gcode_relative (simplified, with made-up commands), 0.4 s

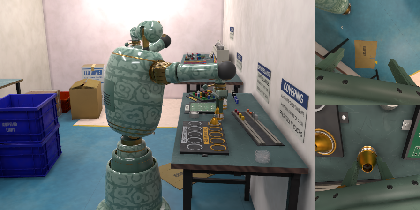R 459 -244 64, -1 0 -100, 33 95 0, 43. L 289 543 273, 0 0 -100, 0 100 0, 110. Base. Camera -652 -1616 564, 44 86 -26, 89 -46 -2

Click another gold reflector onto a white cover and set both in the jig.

T1 G91 G1 X-0.6 Y0.6 Z32.3 A0.0 B0.0 C0.0 S36.1
